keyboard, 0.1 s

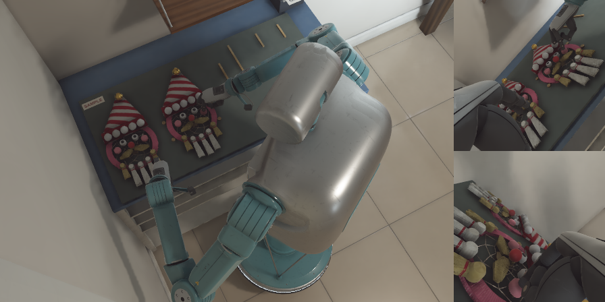R -114 1513 817, -35 93 -4, -93 -36 -11, 0, tips 21 44 80, 17 51 126, 6 43 74. L -224 1391 490, 0 100 0, 29 0 -96, 96, tips 15 12 123, 21 -106 124, 4 -106 125. Base. Camera 1553, -2 92 39, 100 2 0

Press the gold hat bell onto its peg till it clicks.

R> a4 s1
